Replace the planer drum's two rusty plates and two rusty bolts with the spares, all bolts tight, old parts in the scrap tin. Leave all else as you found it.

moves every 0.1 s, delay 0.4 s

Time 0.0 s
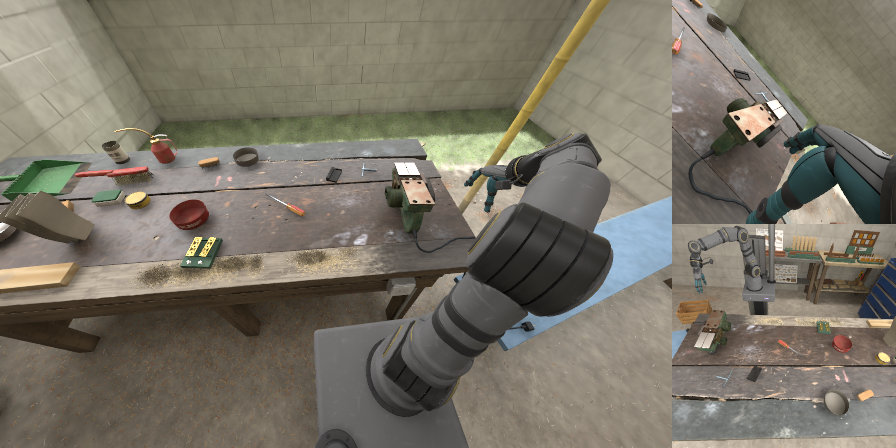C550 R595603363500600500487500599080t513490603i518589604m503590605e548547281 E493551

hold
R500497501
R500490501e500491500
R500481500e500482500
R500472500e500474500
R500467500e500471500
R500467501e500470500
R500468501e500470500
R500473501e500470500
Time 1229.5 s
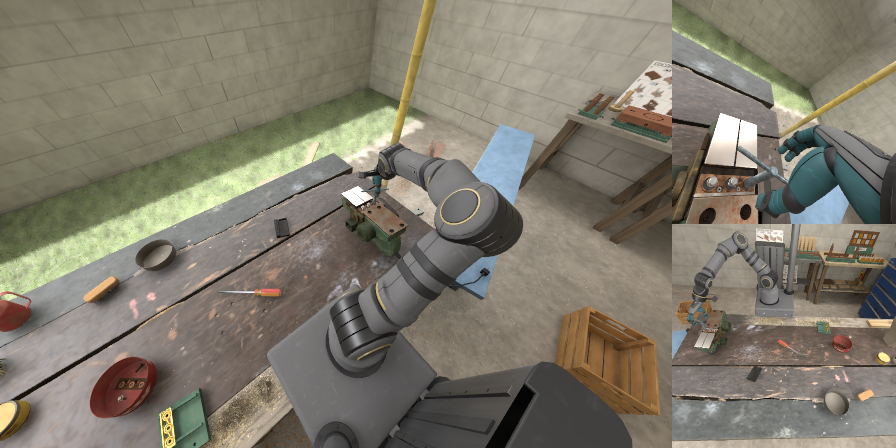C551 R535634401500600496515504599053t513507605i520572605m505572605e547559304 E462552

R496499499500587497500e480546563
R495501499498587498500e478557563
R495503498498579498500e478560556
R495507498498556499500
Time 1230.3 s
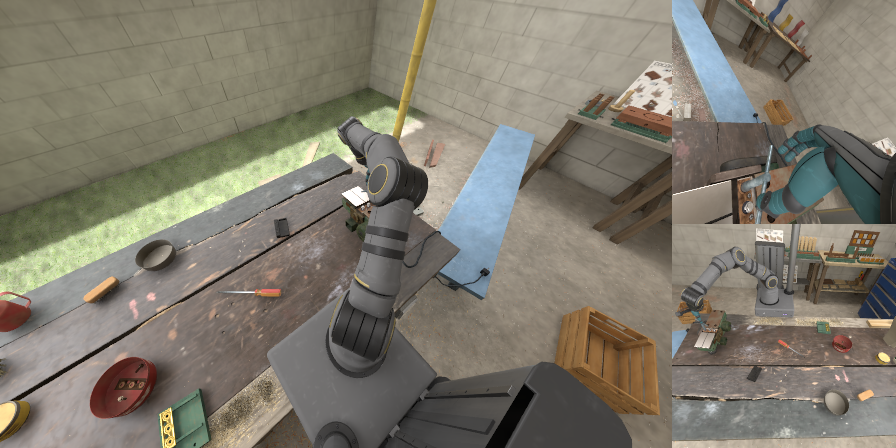C551 R535632401499600502593502463053t513507605i520572605m505572605e527571332 E462552

hold
R500503500
hold
hold
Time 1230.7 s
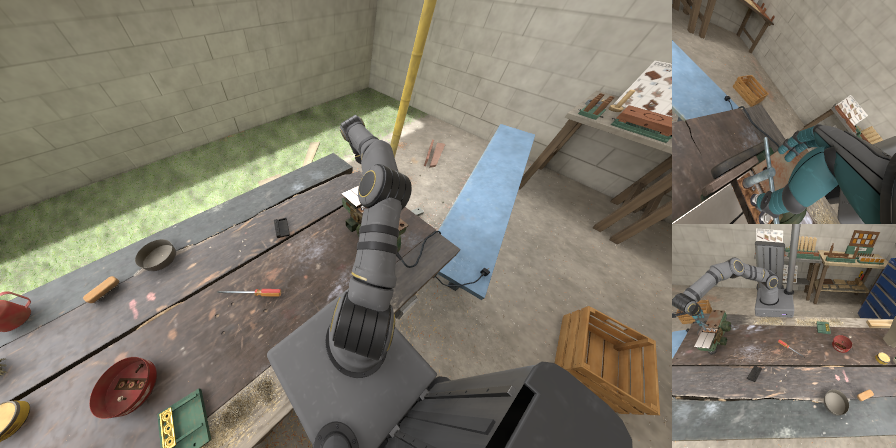C551 R534635400500600500579500439053t513507605i520572605m505572605e524579337 E462552

hold
R501499500500476500500
R502499500500451500500e513460470
R502499499500429500500
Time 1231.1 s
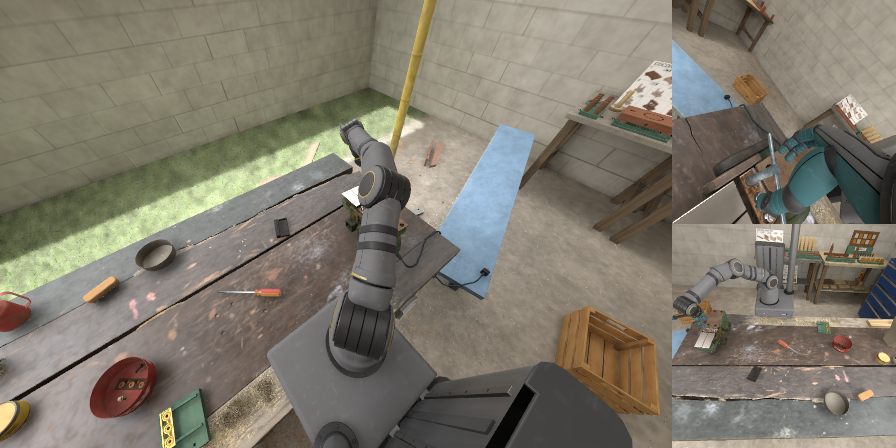C551 R534637400500600500579500439053t513507605i520572605m505572605e524580338 E462552

R502499498500419500500
R501499498500415500500e519451442
R501499499499414500500
R500500499499414499500
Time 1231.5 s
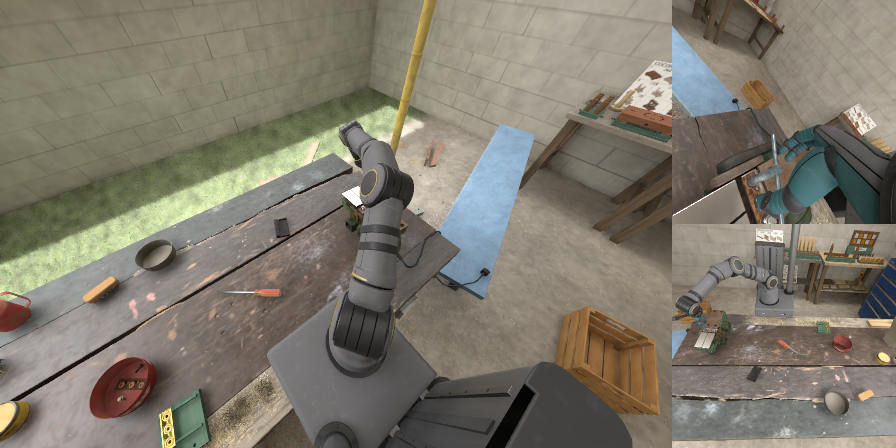C551 R535637401500600500588500453053t513507605i520572605m505572605e526575335 E462552

R500500500500414499500e526481451
R499501500500416500500
R500500501500419501500e565521468
R501498503501421501500
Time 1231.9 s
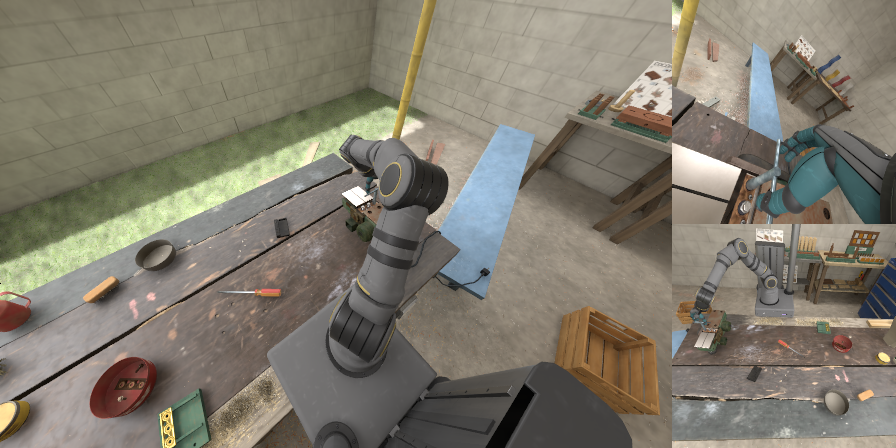C551 R536637401499600500593501536053t513507605i520572605m505572605e532560319 E462552

R502495505503422502500
R503493506503421502500
R503494505503419503500
R502497504501416503500e525589537
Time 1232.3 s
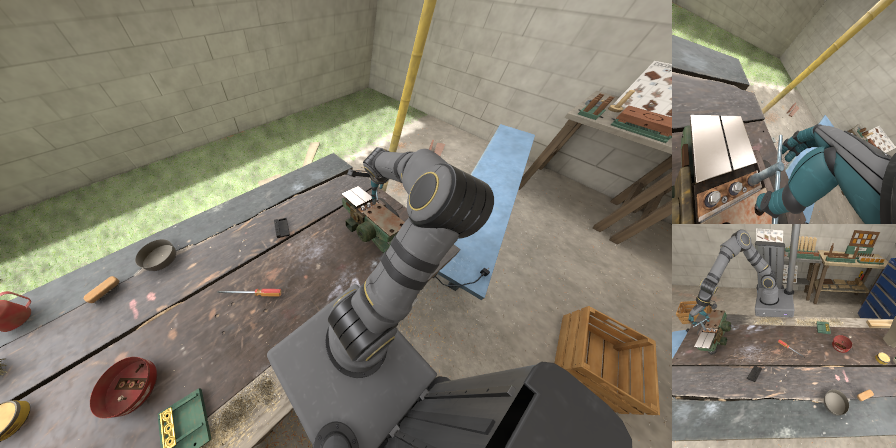C551 R535639400500600496531503595053t513507605i520572605m505572605e542557307 E462552

R500500502500415503500e497572555
R498502500500429504500
R497503499499453504500
R498502498499491502500
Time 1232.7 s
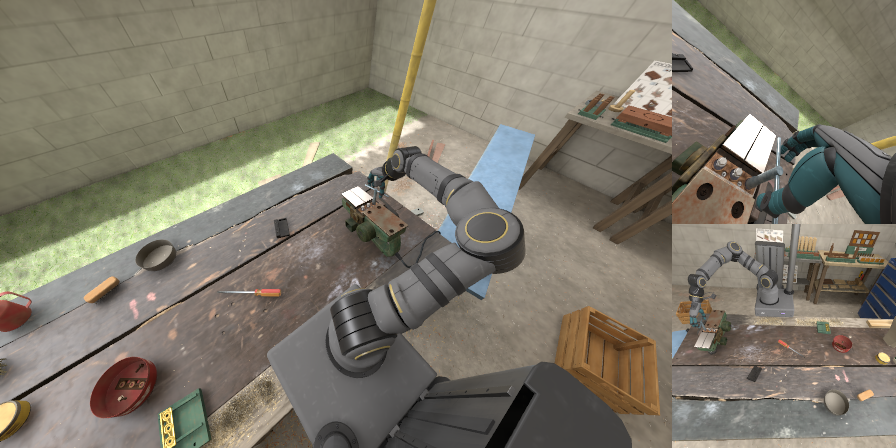C551 R535637402503600498452503588053t513507605i520572605m505572605e565579305 E462552

R500499499499530501500
R501495498500559499500
R501492498500576500500e510444445
R500491497501583501500
